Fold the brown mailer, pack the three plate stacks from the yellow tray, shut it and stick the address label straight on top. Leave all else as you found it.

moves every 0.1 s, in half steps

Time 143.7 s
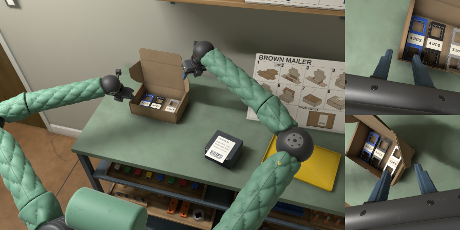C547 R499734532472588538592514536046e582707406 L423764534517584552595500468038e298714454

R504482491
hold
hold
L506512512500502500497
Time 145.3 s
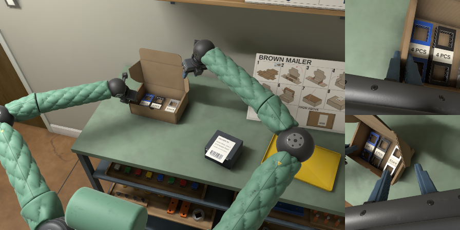C547 R499732532472588538592514536046e582706405 L427779546520584551593500464010e303719461

hold
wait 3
L504482502493500505500
L507468508484500510500
L514454513477500516500
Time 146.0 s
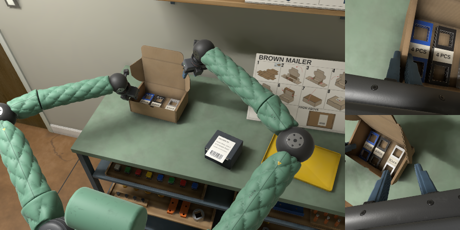C547 R499732532472588538592514536046e582706405 L428775547516588544593502463010e306717462

L515450516473498518500
L518448518472498518500e586464534
L519450520472500518500e592466535
L518452522473500518500
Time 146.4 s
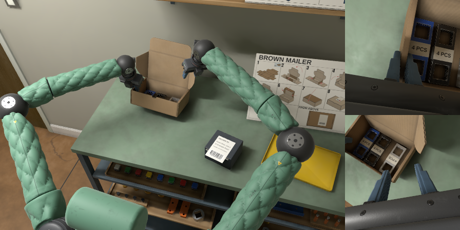C547 R499732532472588538592514536046e582706405 L431766551504597525592506462010e320710467

L519452525473500518500
L518458522476498517500
L517466519481498513500
L511478510489498508500
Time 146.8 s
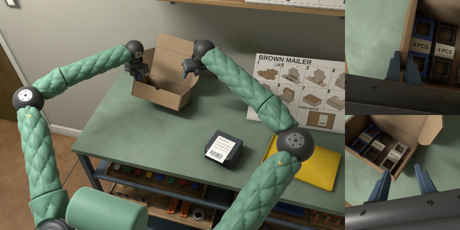C547 R499732532472588538592514536046e582706405 L434759556492599509591511461010e337706472

L504488502
hold
hold
L496504489508500493500
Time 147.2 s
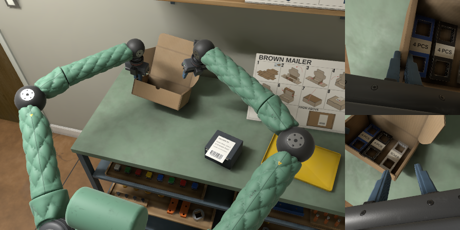C547 R499732532472588538592514536046e582705405 L434759556491599509592511461010e339705473

L492516480517500488500
L483526474523500484500e442518486
L481530471526500483500e437522483
L481532471526500483500e437528483
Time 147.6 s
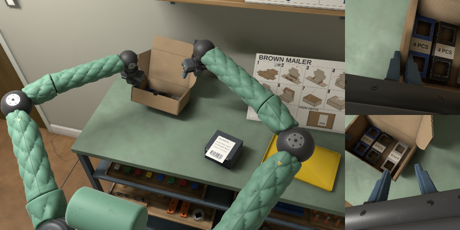C547 R499732532472588538592514536046e582705405 L431765552503597526593507463010e325708469

L485534471524500483500e441532485
L490532475523500484500e451532487
L492530480520500485500e460532492
L493526483517502488500e468528493
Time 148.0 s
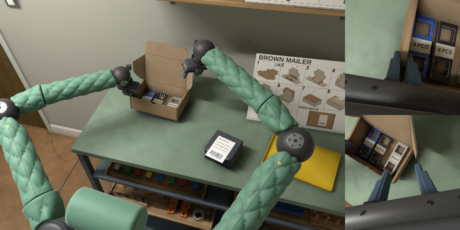C547 R499732532472588538592514536046e582706405 L429773548513590542593503465010e312713464

L493520486513502491500
L495514487511502492500
L496512489510500494500
L498510490509500495500
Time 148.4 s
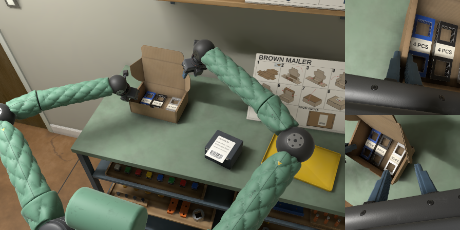C547 R499732532472588538592514536046e582706405 L427777546518585549594501465010e305717461

L500508491507502495500
L501504494
hold
hold
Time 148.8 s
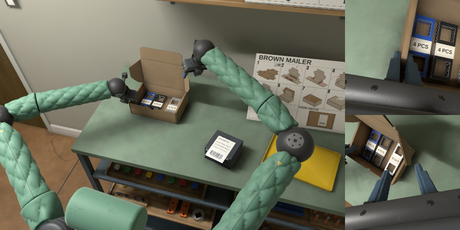C547 R499732532472588538592514536046e582706405 L427778545520584550593499464010e303719461

L502498496502500501520
hold
hold
L501496498
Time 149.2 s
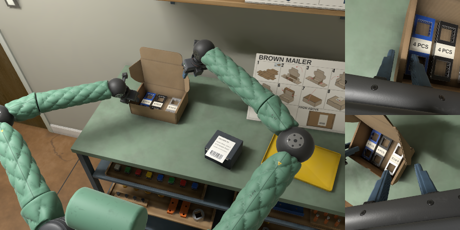C547 R499732532472588538592514536046e582706405 L427779545520584551593500464030e303719461

hold
hold
L500492496
L495472482
L490448471500502500500e494486488
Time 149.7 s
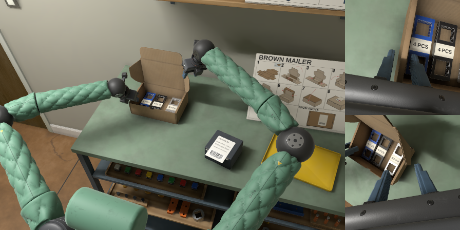C547 R499732532472588538592514536046e582706405 L427777545520584551593500464030e303718460

R498498499496500494500 L484426468496508503500
R496500503492502489500 L483418481492518507504
R494506508486502482500 L483428503488526512500
R495510511482502478500 L487446523486532515506
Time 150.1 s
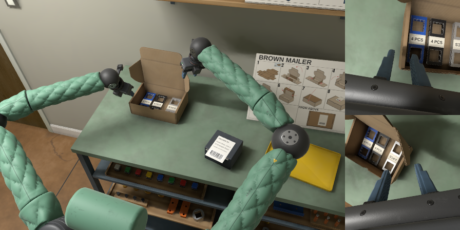C547 R499732533478592533593510535046e577704408 L423762541521587545589502454034e300715456

R494508513481502475500 L491460533484534515500e537490524
R495506511483504476500 L492458536484536515500e543488527
R497502505485504480500 L489456532486534515500
R497500501489502486500 L488456530486534515505
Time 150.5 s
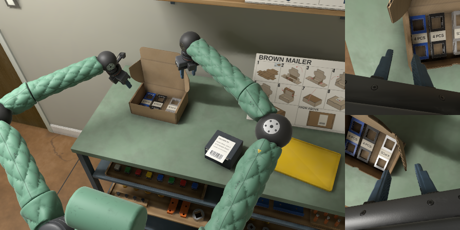C547 R497735536492597522595500532046e565699415 L421755548521593531576504435036e306713460

R500500500 L489456532486534515500
R501500498497500496500 L491458533486534515500
L491466529489530515500
L492470521491522509500
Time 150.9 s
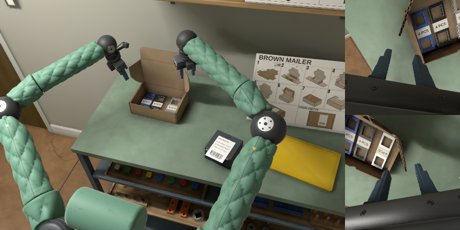C547 R497735536498598518595497532046e562698417 L419747555517597516558504418041e315711464

L494482508496512505500e533496518
L497490501
hold
hold
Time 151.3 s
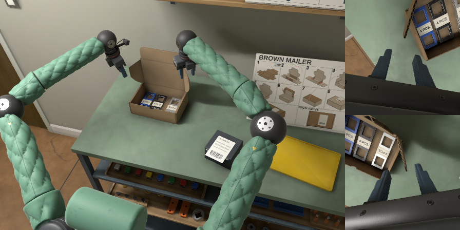C547 R497735536498598518595497532046e562698417 L417745557515598512551503414041e317709465

R504510502e488512516 L514500507499502502500
R504526506499500502495e490520522 L527502517498504504500
R503540512499498502500e491530529 L543504527498506504500
R502548514499498502489e492536531 L545504530496506503491
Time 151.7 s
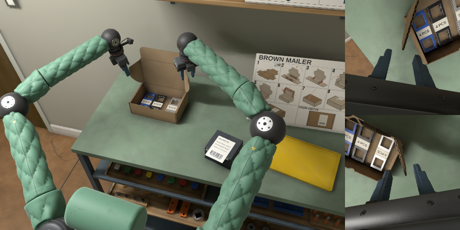C547 R497740538497598517595497532041e562700418 L422745561513599511549503413041e323709468

R499542511497498501500e489534528 L541508526
R500530504 L529508518499504502500
R500514500 L514504507
R499502497
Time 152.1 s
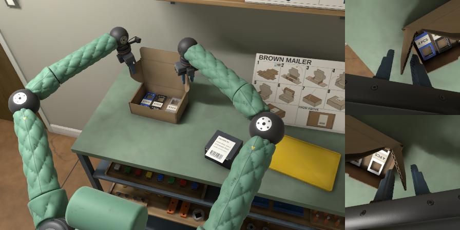C547 R497747540496599516594498533032e562703420 L428748566512599508546502411032e331709472

hold
R502496496500500500468 L502494496500500500468
hold
hold
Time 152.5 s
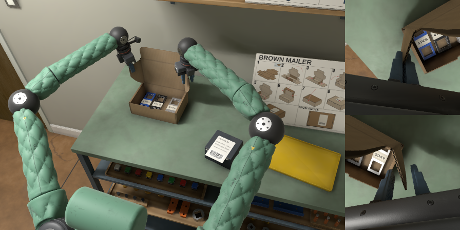C547 R497747540496599516594498533032e562704421 L428747566513599508546501411003e331709472

hold
L502498496502500501500
hold
hold
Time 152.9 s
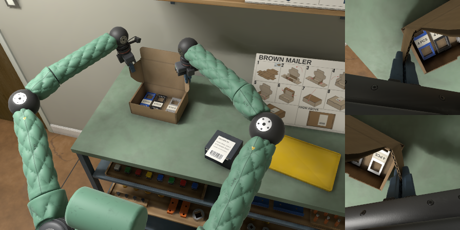C547 R497747540496599516594499533003e562704420 L428747566513599508546501411002e331709472

hold
R497496496502508501500 L503498495502490501500
R494496495503518499500 L507498490502480501500
R488498492503528499500 L509498486503472499500
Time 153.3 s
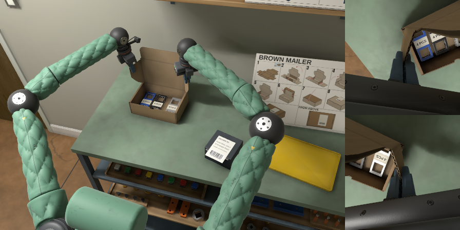C547 R496748540497599517597499525002e562703420 L429747565513599510554502416002e330709472

R486498491503534499500e477492511 L510498485503466499500e515492501
R484498492503536499500e472490511 L510498483503462499500
R485498495502536501500e472492513 L510498483503462499500
R485498495504536500500 L511500485503462499500
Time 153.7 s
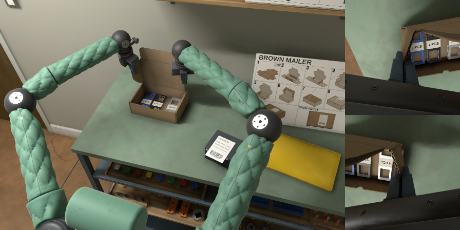C547 R493748539501598519600499502002e559699419 L431748562511598514572502431002e330706469

R484500492506536501500 L512500484504462497500
R483502490509536500500 L511502481506464496500
R483502490513534500500 L509504480509466495500
R482506487516532499500e483484499 L509506477512466493500e496494494
